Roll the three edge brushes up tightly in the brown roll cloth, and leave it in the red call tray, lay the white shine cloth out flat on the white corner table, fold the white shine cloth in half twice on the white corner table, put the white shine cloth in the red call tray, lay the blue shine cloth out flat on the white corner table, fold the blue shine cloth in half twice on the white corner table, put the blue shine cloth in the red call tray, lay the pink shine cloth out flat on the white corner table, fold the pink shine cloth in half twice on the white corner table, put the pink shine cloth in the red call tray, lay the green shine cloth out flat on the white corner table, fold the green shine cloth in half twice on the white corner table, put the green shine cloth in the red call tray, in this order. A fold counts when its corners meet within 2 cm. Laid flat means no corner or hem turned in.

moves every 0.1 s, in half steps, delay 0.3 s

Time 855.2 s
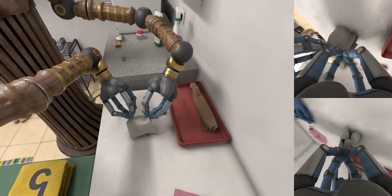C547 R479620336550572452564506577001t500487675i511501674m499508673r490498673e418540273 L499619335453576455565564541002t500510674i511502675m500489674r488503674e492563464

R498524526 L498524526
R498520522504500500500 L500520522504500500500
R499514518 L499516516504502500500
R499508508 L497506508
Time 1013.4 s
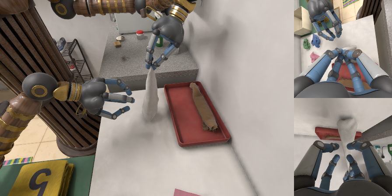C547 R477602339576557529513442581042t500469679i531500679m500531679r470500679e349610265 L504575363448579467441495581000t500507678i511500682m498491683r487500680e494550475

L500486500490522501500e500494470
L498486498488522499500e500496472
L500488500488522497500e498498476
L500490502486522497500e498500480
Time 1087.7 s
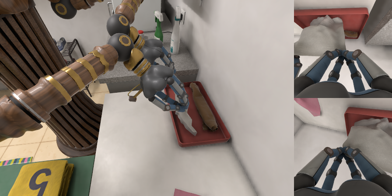C547 R528595324570565470554478581005t500490680i510500682m498515680r492502680e410551266 L523595375570571501446552566000t500506678i509496680m494491683r486503681e491519473

R464530497e481516489 L464530499e502514478
R466530499e483518491 L466532499
R468532497e481520489 L466532499
R468530499500500504500 L466532499
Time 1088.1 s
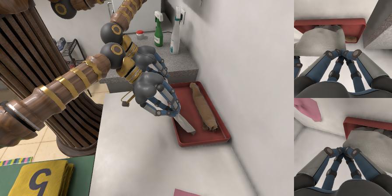C547 R521601323570565470554478581005t500490680i510500682m498515680r492502680e405554263 L515601375570572502446551566000t500506678i509496680m494491683r486502681e492522470

R468532501501500508500 L468532499
R470530498499502510500 L468532499
R470532498499502510500 L466534501
R470532500499500512500 L468532501
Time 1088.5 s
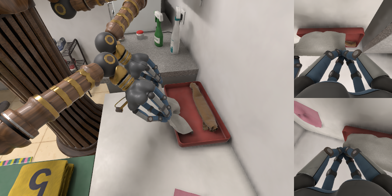C547 R513608323569566471555479581005t500490680i510500682m498515680r492502680e401558261 L508608374570572502446551566000t500506678i509496680m494491683r486502681e492527465

R470530500499500512500 L468532499e500520476
R470528498499500510500 L470532498
R470530498499500510500e496502498 L470530498498500502500
R472530498499500510500 L470530500498500506500
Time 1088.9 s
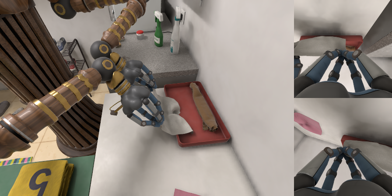C547 R507616322563571470557484581005t500490680i510500682m498515680r492502680e399560261 L501616373570572502445551566000t500506678i509496680m494491683r486502681e493532460

R474528500499500510500 L472530502499500510500
R472530500499500510500 L474528500499500512500
R472528500499500508500 L474528500499500512500
R472526498498500506500 L472526500499500512500
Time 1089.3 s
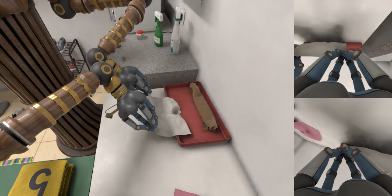C547 R500623321558576469557489581005t500490680i510500682m498515680r492502680e398561260 L495623372568574501444550566000t500506678i509496680m494491683r486502681e493538458

R472526498498500506500 L472524500499500510500e500522498
R472524500 L472524500498500506500e499518492
R470522500 L470522500i467504476e499518484
R468520499 L468520499e496520480
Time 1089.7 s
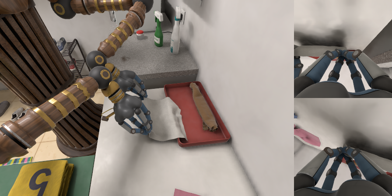C547 R494630321553578469558493581005t500490680i510500682m498515680r492502680e395563259 L489630372561579501440545566000t500506678i509496680m494491683r486502681e493543458

R470516498 L470518498e496520480
R476512500 L474512500
R486506501 L486506501
R496500502
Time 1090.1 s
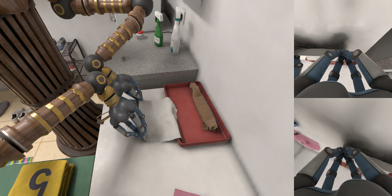C547 R488635320553579468558494581005t500490680i510500682m498515680r492502680e391566257 L482635371559580500439545565000t500506678i509496680m494491683r486502681e493547454

hold
hold
hold
hold
